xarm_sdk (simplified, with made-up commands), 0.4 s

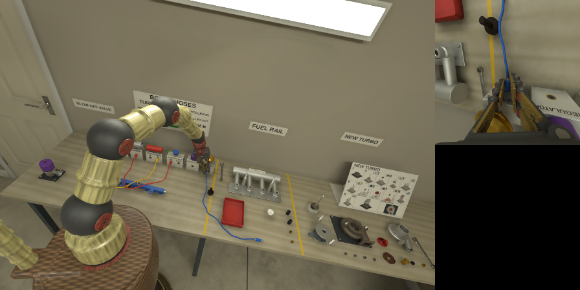R 571 -414 904, -4 -29 -96, 16 94 -29, 13. Base. Camera -298 -263 1867, 75 -16 -64, -9 -98 15
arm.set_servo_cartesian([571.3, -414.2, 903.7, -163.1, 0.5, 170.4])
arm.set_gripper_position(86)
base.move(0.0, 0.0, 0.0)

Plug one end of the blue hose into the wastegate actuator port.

arm.set_servo_cartesian([570.4, -413.5, 903.3, -163.1, 0.3, 170.4])
arm.set_gripper_position(190)
base.move(-0.3, 0.1, 0.0)
